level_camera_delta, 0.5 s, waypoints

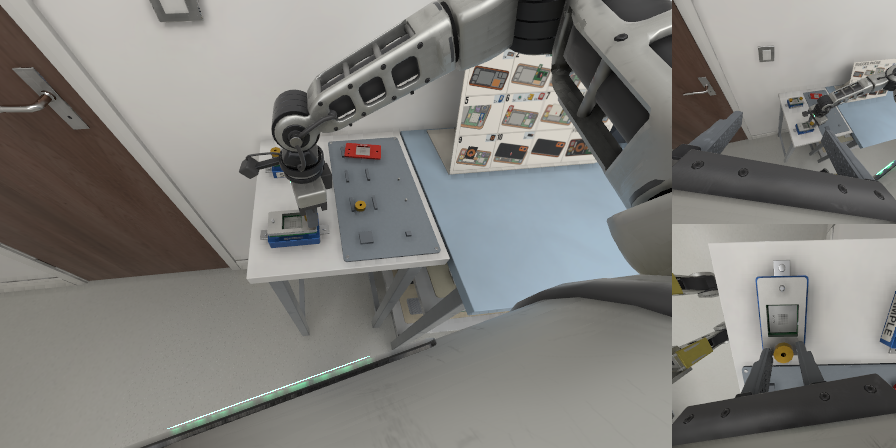R -53 404 297, 0 100 0, -31 0 95, 33. L -311 -81 61, 17 58 80, 95 10 -28, 110. Base. Head -17 56. Camera 1329, 0 83 56, 100 0 0

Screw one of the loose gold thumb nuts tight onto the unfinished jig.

R500500500500372500500 L500500500 B500500500
